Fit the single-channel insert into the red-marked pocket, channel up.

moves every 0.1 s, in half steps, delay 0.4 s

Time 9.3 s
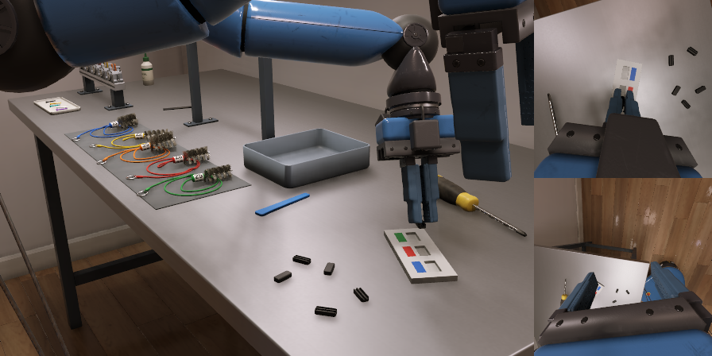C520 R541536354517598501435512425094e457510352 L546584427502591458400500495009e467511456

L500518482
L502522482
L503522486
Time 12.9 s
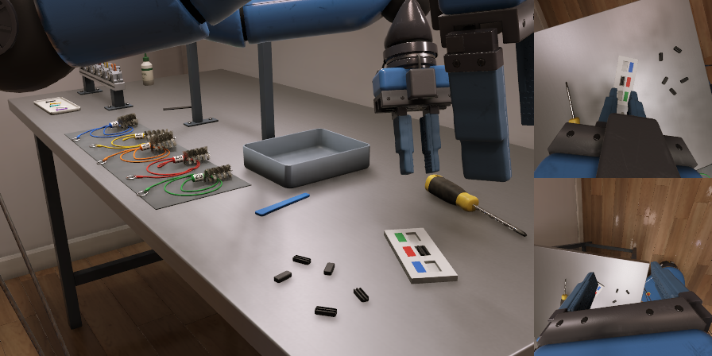C520 R541536354517598501435512425094e457510352 L545570434502591459400500495022e464513459

hold
hold
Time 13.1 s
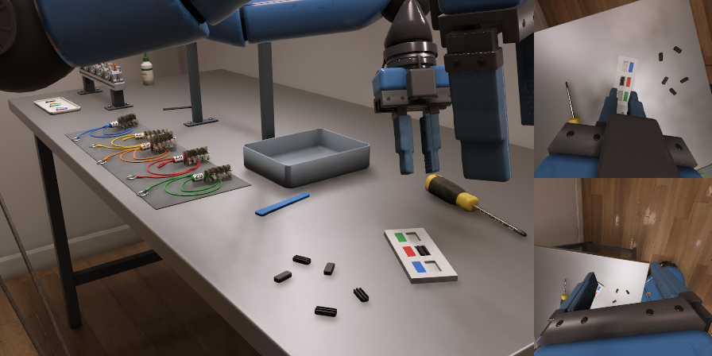C520 R541536354517598501435512425094e457510352 L545570434502591459400500495022e464513459

done
